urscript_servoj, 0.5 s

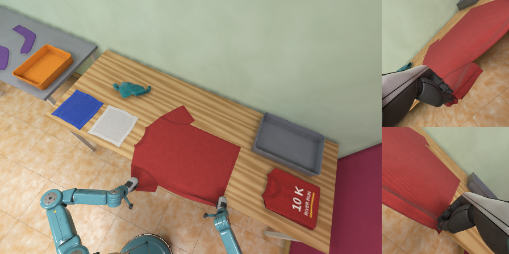R joints 81 52 -74 102 50 -68 52, 604 -253 48, -1 0 -100, 100 3 -1, 0, tips 15 37 126, 22 49 125, 5 50 125. L joints 79 67 -74 136 45 -79 71, 468 252 64, -1 0 -100, -100 -3 1, 0, tips 16 -39 125, 22 -51 126, 5 -44 123. Torso joints 210. Base. Camera 407 -48 1296, 43 13 -90, 44 -90 8
servoj([1.4220, 0.9003, -1.2861, 1.7778, 0.8643, -1.1848, 0.8989]) # right
rq_move(255) # right
set_thumb([0.015, 0.037, 0.126]) # right
set_index([0.022, 0.049, 0.125]) # right
set_middle([0.005, 0.050, 0.125]) # right
servoj([1.3737, 1.1780, -1.2978, 2.3691, 0.7841, -1.3800, 1.2442]) # left
rq_move(255) # left
set_thumb([0.016, -0.039, 0.125]) # left
set_index([0.022, -0.051, 0.126]) # left
set_middle([0.005, -0.044, 0.123]) # left
set_torso([0.210])
set_base([0.000, 0.000, 0.0000])

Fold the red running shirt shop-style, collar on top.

servoj([1.4629, 0.8460, -1.2799, 1.6714, 0.9608, -1.2324, 0.8153]) # right
set_thumb([0.019, 0.072, 0.110]) # right
set_index([0.018, 0.029, 0.116]) # right
set_middle([0.005, 0.041, 0.120]) # right
servoj([1.4669, 1.1072, -1.2448, 2.2418, 0.9696, -1.4494, 1.1362]) # left
set_thumb([0.018, -0.068, 0.111]) # left
set_index([0.019, -0.029, 0.115]) # left
set_middle([0.005, -0.039, 0.120]) # left
